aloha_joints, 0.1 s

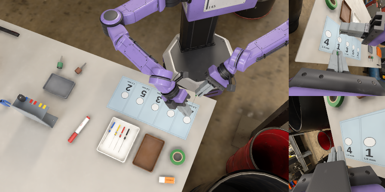R joints 102 73 85 102 -58 -69 85, 585 -300 88, 47 40 -79, -48 -64 -60, 7. L joints 103 4 79 80 97 38 39, 514 -228 90, 20 -74 -65, -48 -65 59, 5. Torso joints 585. Camera 914 -465 1152, -38 1 -92, 21 98 -7
[1.806, 0.068, 1.378, 1.401, 1.685, 0.668, 0.684, 0.05, 1.781, 1.275, 1.477, 1.772, -1.013, -1.198, 1.479, 0.07, 0.585]

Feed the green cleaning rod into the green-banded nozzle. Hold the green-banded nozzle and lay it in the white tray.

[1.792, 0.044, 1.387, 1.354, 1.696, 0.680, 0.650, 0.07, 1.781, 1.275, 1.477, 1.772, -1.013, -1.198, 1.479, 0.08, 0.585]
